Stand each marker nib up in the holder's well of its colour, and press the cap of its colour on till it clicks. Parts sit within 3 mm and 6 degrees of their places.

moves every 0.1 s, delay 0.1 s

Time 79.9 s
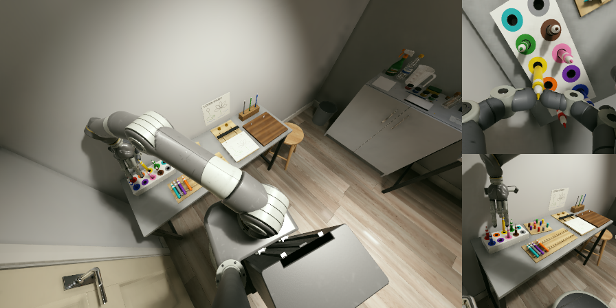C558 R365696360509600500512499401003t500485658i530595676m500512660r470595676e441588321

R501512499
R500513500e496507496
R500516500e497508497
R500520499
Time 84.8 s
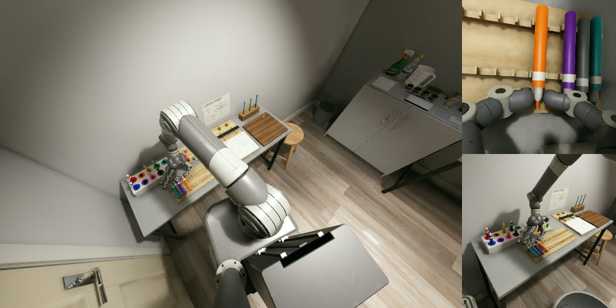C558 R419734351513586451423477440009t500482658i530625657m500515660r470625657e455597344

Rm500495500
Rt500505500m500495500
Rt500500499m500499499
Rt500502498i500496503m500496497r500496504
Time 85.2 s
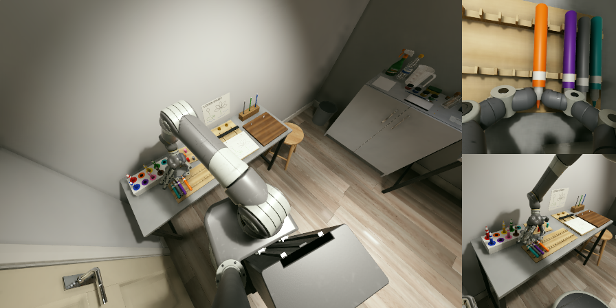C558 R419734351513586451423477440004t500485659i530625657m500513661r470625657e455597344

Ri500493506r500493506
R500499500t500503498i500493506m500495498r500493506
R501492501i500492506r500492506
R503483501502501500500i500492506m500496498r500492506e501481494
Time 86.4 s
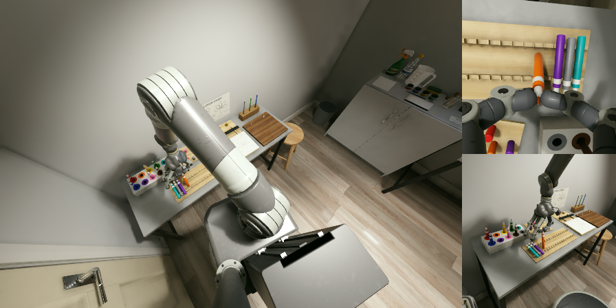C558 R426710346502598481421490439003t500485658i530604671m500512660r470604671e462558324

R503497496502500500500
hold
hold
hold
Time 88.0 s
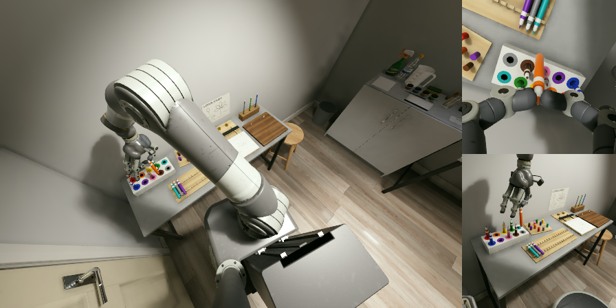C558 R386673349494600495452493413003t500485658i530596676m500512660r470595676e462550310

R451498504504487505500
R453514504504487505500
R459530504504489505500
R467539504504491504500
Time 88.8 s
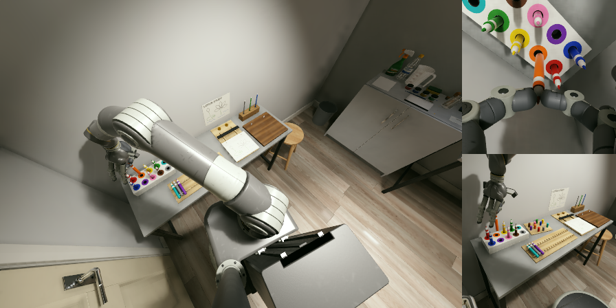C558 R357694352485599501478498402003t500485658i530596676m500512660r470595676e444575315

R498509501
R499506502
R499503500
hold
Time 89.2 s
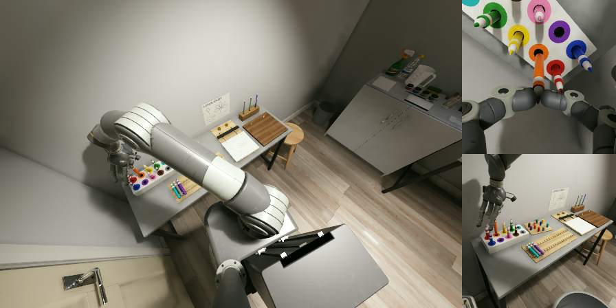C558 R355696352484599502479498402003t500485658i530596676m500512660r470595676e443577316

hold
hold
R501504500502499501500
R501508499504499501500
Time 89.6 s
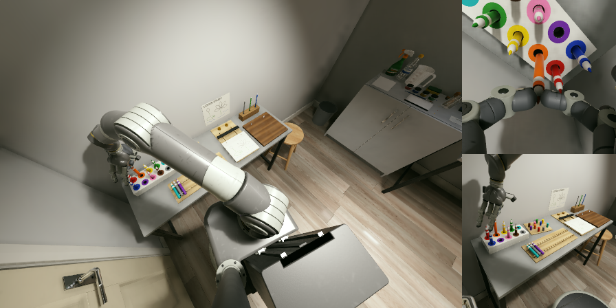C558 R356697352483599503479499402003t500485658i530596676m500512660r470595676e443576315

R501511499
R501513500
R501517501
R500520500
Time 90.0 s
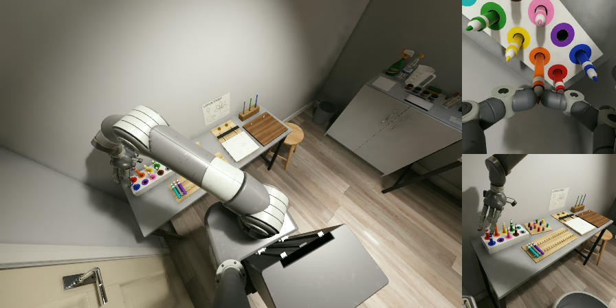C558 R356703352483598505480501402003t500485658i530596676m500512660r470595676e442579315

R500519500
R500515500t500504497i500499500m500493496r500499500
R500508500t500501499m500498499r500499500
R501503500t500499500i500501500m500501500r500501500
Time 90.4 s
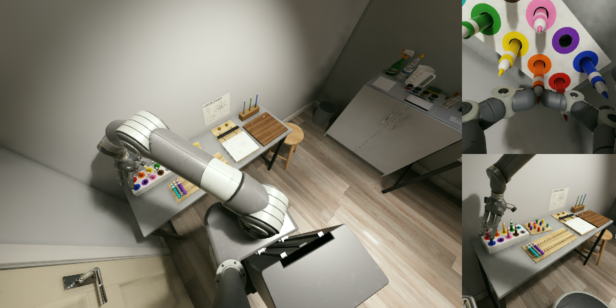C558 R356710352483598505479501402003t500485658i530595676m500512660r470594676e440583316

Rt500498500i500501500m500502500r500501500
Rt500497500m500503500
Ri500510494m500503500r500511494
Ri500517490r500517491
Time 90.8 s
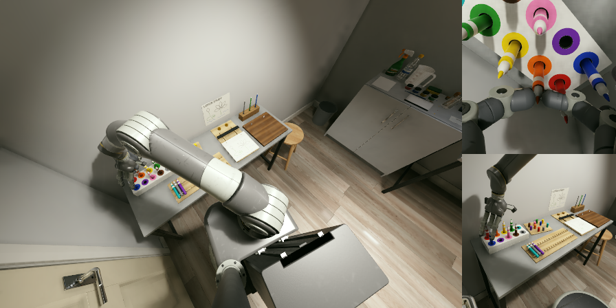C558 R356710352483598505479501402008t500483658i530598675m500514660r470598675e440583316

R500498500i500519488r500517490
R500489500i500518488r500516489
R503481500499501500500r500512490
R516481498495504497500i500507494r500509492
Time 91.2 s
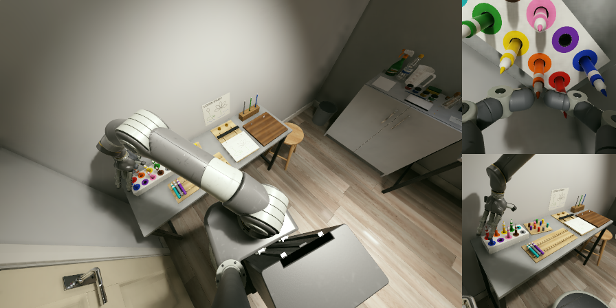C558 R356706352483598505479501402010t500482658i530621660m500515660r470619662e442580316

R531486497490508494500i500503497r500505495
R539492496488510493500i500503497
R542496496487511493500r500502499
R542497495486511492500
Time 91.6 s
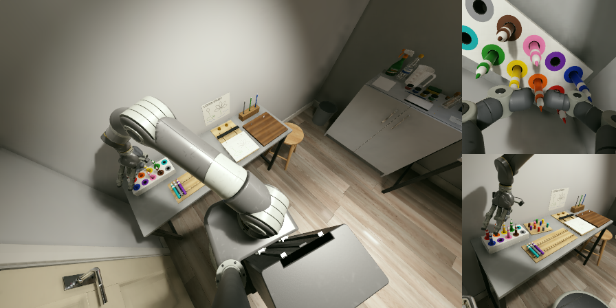C558 R372702350492599490465488407010t500482658i530622660m500515660r470625657e448573321

R541498495485511492500e513495515
R542499496486511492500i500504496
R543500496486511492500
R543501496486511492500
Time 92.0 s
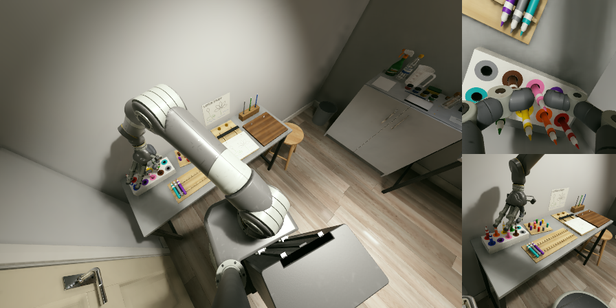C558 R391701347499596471448474418010t500482658i530622659m500515660r470625657e455570328

R542505496486511492500
R539518495486510492500
R537533496487509493500
R531541497490508494500
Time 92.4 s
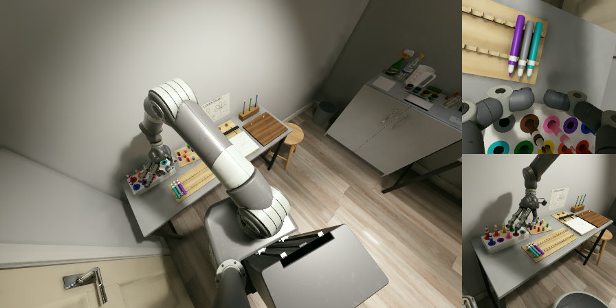C558 R408708345503588452433466434010t500482658i530622659m500515660r470625657e460575338

R524542497492506495500
R516533498495504497500e497527513
R511523499497503498500e498518507
R506513499
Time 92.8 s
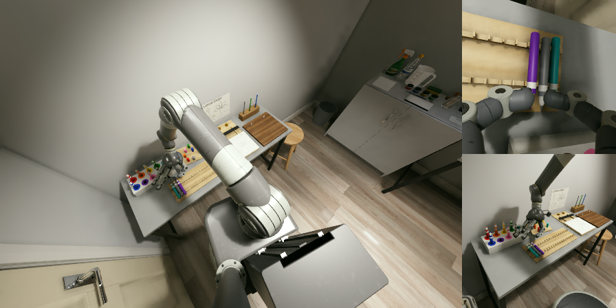C558 R416723344504583444427464442010t500482658i530622659m500515660r470625657e460587344

R504507500
R501502500500500500500
hold
R500500500
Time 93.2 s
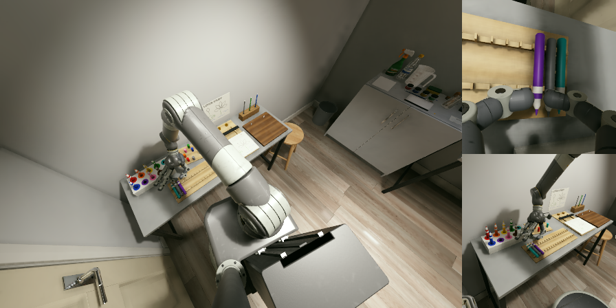C558 R417725344504583444427464442010t500482658i530622659m500515660r470625657e460588345

hold
R499501501
R494506504
R489512506
R489516505
R491516503
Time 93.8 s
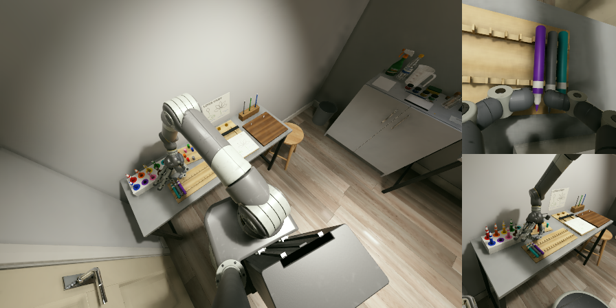C558 R414728345504582444427464442010t500482658i530622659m500515660r470625657e458595346

R494513500
R496510498
R498506498
R500502499
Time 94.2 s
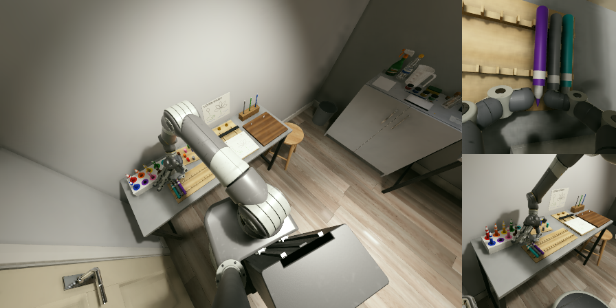C558 R411734345504582444427464442010t500482658i530622659m500515660r470625657e456599346

hold
Rt500504500i500503497m500496500
Rt500505500m500495500
Rt500505500m500495500
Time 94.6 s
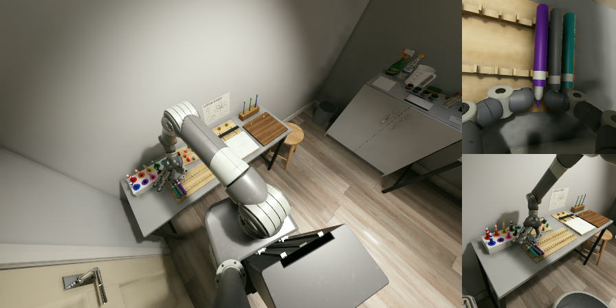C558 R411734345504583444427464442006t500484658i530622660m500514660r470625657e456599346

Rt500500499m500499500
Rt500501498i500502498m500497497r500499501
Ri500498501m500495497r500495504
R500499500t500503499i500496503r500492506
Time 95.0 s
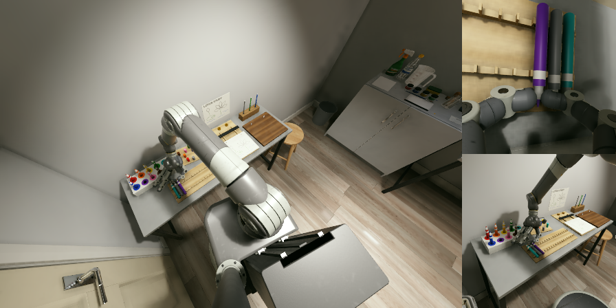C558 R411734345504583444427464442004t500485658i530620661m500512660r470624658e456599346

R502493501i500496503r500492506
R504486502501501500500i500499501r500492506
R506478502505502500500i500501499r500492505
R507472500509502499500i500501499r500492505
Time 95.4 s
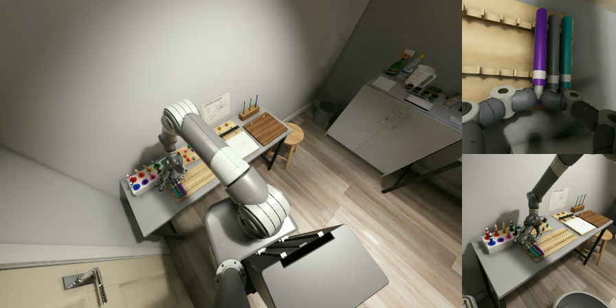C558 R413730346503584445426465443003t500485658i530612667m500512660r470614665e458592345

R508469498513503499500r500492505e500449474
R509470496515503499500i500497502
R508473492515502499500
R508477489514502499500i500496502r500498501
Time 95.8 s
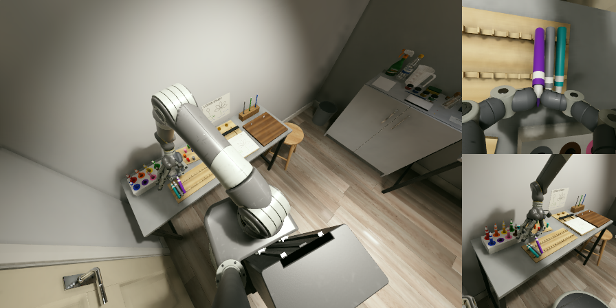C558 R416717345502593463423478440003t500485658i530612668m500512660r470605671e459570332

R507482488512502499500
R505486487510501499500i500497502
R503492489507500499500i500495503
R502496493504499499500
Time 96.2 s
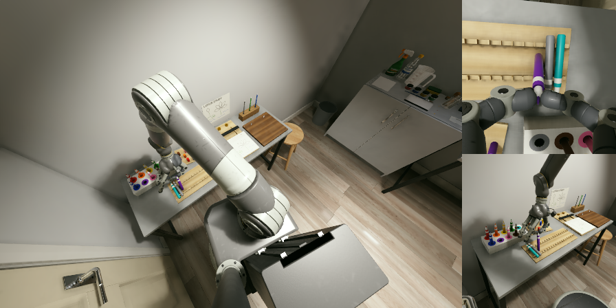C558 R418710340502598479421489439003t500485658i530608670m500512660r470604672e459559320

R501499498502500499500i500498501
hold
hold
R499489499500499500500t500503498i500499500
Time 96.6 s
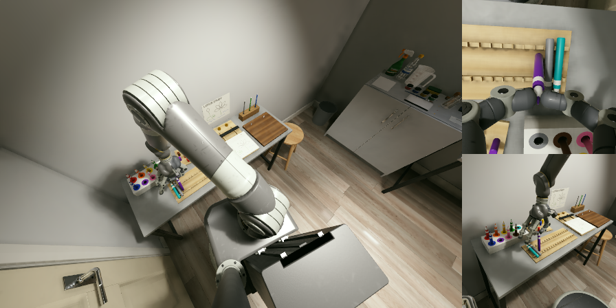C558 R419710339503598482421491439003t500485658i530604672m500512660r470604672e458558318

R495479499501497501500t500505497i500497501m500492496r500498501
R480475500503493503500t500505496i500494503r500495503
R464477500505488504500t500506496i500494503m500491495r500494503
R455482500506484505500i500495503r500494503
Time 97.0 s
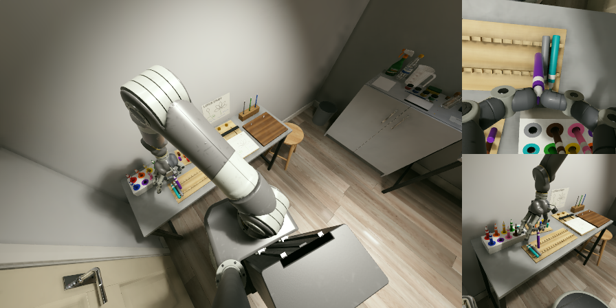C558 R412701339501599486427491433003t500485658i530600673m500512660r470601673e459554313

R453487500506484506500i500496502e490504488
R454493501506484506500r500497501e487508490
R454497501506484506500
R454500501506484507500
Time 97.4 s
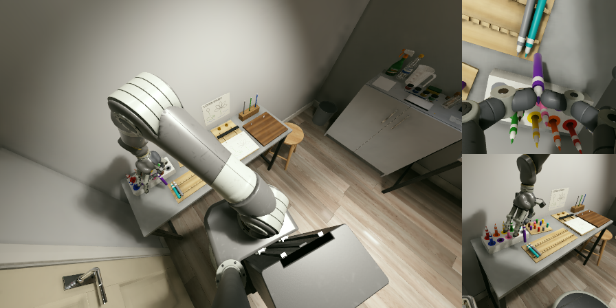C558 R392696339495600494446493416003t500485658i530596676m500512660r470595676e454557310

R455500501507484507500
R456500500507484507500
R460500500506486506500
R471500501504490504500
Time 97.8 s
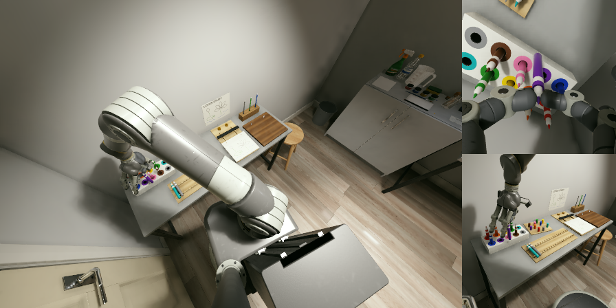C558 R372696340487599502469497405003t500485658i530596676m500512660r470595676e449563309

R482500501503493503500
R491500500
hold
R500499500500500501500
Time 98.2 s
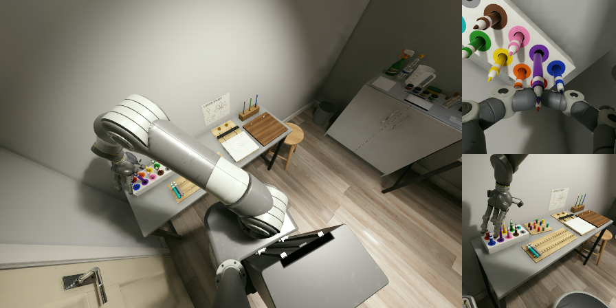C558 R364696340483599504477500403003t500485658i530596676m500512660r470595676e447566309

hold
R501501500
R501505501499501501500
R500509502498501502500
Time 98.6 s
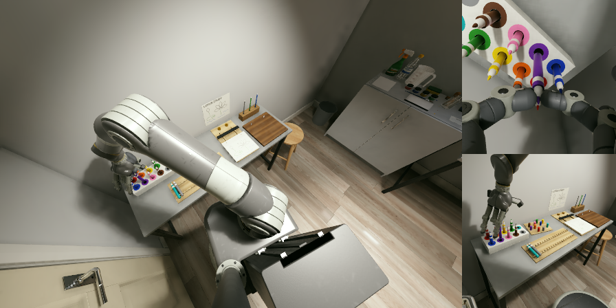C558 R365697340482598504477500403003t500485658i530596676m500512660r470595676e447566310

R500511502
R501513500
R500517499499500500500
R500521500e493513502
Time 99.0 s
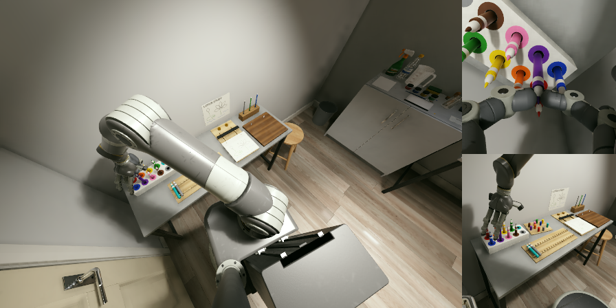C558 R365702341481598502477498403003t500485658i530596676m500512660r470595676e446569312

R501519501
R500514499t500504498i500499500m500493497
R500507499t500502499m500498499
R500503500t500499500i500501500m500501500
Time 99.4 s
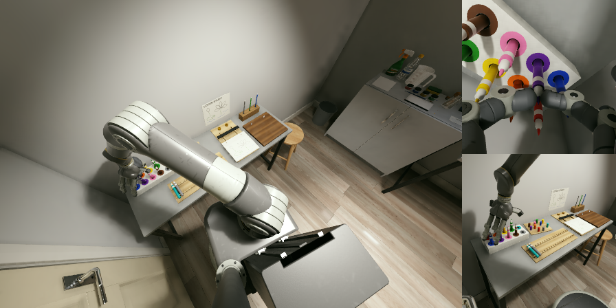C558 R365710340481598501477497403003t500485658i530595676m500512660r470595676e444573313

Rt500498500i500501500m500502500
Rt500497500m500503500
Ri500511494m500503500r500511495
Ri500517491r500516491
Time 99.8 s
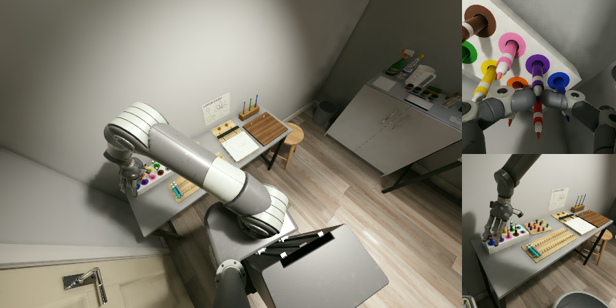C558 R365710341481598501477497403007t500483658i530596676m500514660r470595676e444573313

R500498500i500517490r500520488
R500490500i500516489r500518488
R503482500i500511491r500514490
R513481501496504497500i500509492
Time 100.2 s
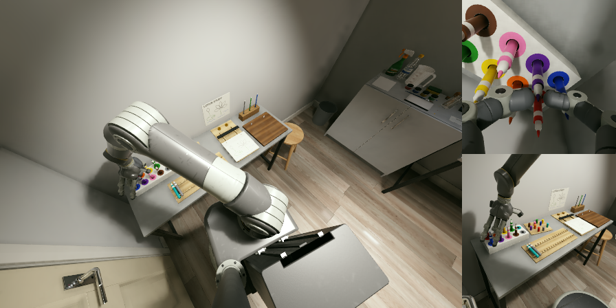C558 R365707341481598502477497403009t500482658i530618663m500515660r470618662e445570312

R523486501491508494500r500504497
R529492502488509492500i500503497r500502498
R532496502488510491500i500503497
R533497502488511491500i500503497
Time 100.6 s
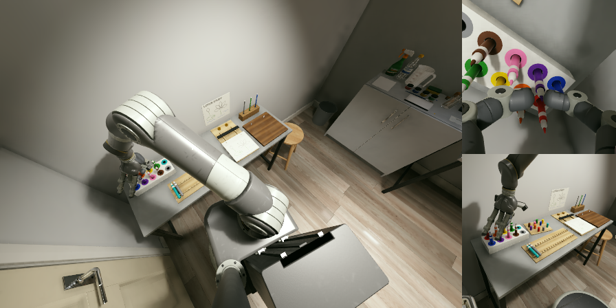C558 R375702341489599490465487407010t500482658i530618663m500515660r470624658e450567317

R533498502487510492500i500503497
R533499502487510492500
R533500502487510491500i500505496e507504515
R533501501487510491500i500506495
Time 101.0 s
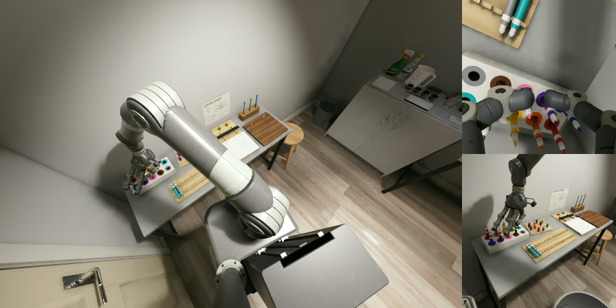C558 R389701341498596473449476418010t500482658i530615665m500515660r470624657e455567324

R532505502487510491500i500505496
R531519503488510491500i500505496
R529534502489509492500i500505496
R524542501491508494500i500505496
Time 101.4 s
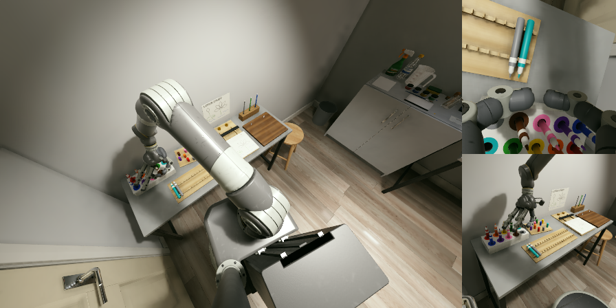C558 R403706341505590456434470432010t500482658i530621661m500515660r470624657e456575334

R518542501493506495500
R513533501495504497500
R508522500497502498500i500502498e497519507
R505512500499501499500e497509501
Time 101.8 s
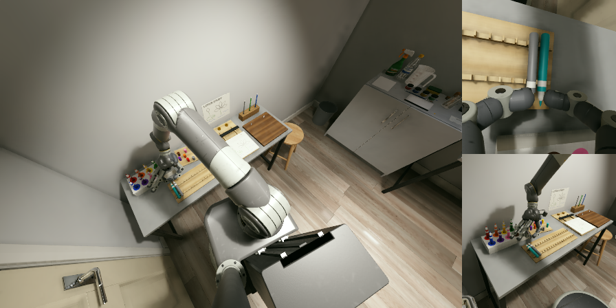C558 R411722341506584446426467441010t500482658i530623659m500515660r470624657e456588341

R502507500
hold
hold
hold
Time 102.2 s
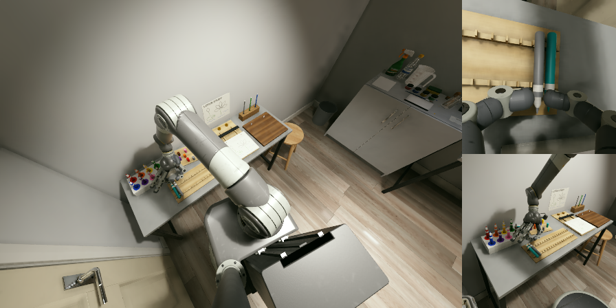C558 R412725341506584446426468441010t500482658i530623659m500515660r470624657e455589341

hold
R495506503499500501500
R490513506498499502500
R490517505498499502500
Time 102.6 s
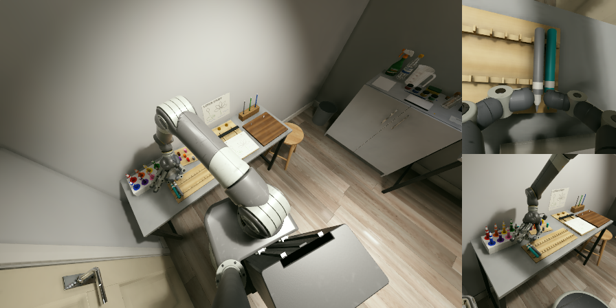C558 R410728343506583445427466441010t500482658i530623659m500515660r470624657e455593343

R492516501
R494513498500500501500
R496510498
R498506499
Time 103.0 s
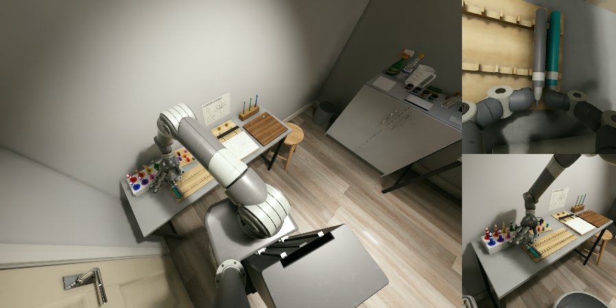C558 R407734343505582444427464441010t500482658i530623659m500515660r470624657e453600343

hold
hold
Rt500504500i500502498m500496500
Rt500505500m500495500
